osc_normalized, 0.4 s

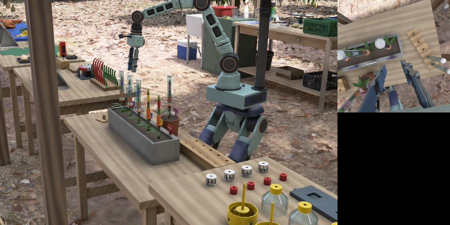R 429 -367 1045, 15 -3 -99, -25 -97 -1, 44. Camera 1863 1502 1550, -64 -70 -31, -74 67 1

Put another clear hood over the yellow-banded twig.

[-0.285, -0.472, -0.244, 0.010, 0.043, -0.010, 0.36]
